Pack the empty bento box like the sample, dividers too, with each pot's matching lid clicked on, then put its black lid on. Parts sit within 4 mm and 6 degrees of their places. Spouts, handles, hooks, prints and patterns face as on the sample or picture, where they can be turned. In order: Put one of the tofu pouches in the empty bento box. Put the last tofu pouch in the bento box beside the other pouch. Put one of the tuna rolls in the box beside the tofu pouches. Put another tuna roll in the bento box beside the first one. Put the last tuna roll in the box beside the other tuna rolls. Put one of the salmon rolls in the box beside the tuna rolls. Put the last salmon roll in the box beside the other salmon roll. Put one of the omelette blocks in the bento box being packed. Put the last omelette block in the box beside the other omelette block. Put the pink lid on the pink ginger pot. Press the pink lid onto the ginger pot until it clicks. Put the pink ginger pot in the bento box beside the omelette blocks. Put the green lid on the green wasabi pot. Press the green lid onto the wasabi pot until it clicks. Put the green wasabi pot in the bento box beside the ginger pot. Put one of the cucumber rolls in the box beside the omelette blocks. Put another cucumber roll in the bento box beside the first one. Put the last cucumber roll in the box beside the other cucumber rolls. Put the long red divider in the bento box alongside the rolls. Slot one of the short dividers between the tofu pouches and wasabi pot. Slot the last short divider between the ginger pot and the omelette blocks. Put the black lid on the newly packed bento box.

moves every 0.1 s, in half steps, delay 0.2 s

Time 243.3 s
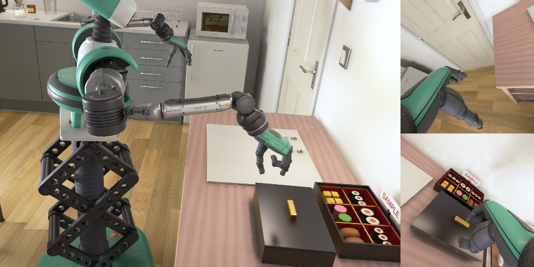C525 R560626472503600501600497495025t515519624i515575625m506543574r490540566l479539560e452586457 L482618691501600501413501451096t515512623i521394624m504394625r487393622l472396602e378585702

hold
R500500500
hold
hold
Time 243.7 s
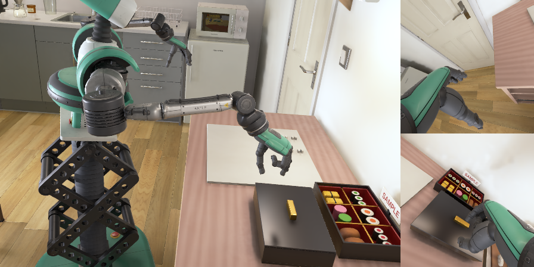C525 R560626472503600501600497495025t515519624i515575625m506543574r490540566l479539560e452586457 L482618691501600501413501451096t515512623i521394624m504394625r487393622l472396602e378585702

hold
hold
hold
hold
